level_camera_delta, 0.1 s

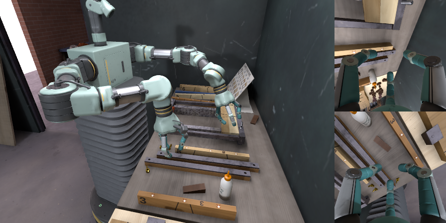R 5 455 543, 15 99 -7, -98 14 -17, 44, tips 0 -30 146, 26 15 146, -26 15 146. L 297 472 762, 38 88 -28, 87 -23 43, 67, tips 0 42 146, 36 -21 146, -36 -21 146. Base. Camera 663, -1 48 88, 100 3 0

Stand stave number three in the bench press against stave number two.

R510513476506539501500t500500500i500500500m500500500 L500500500t500499500i500500500m501500501 B500500500
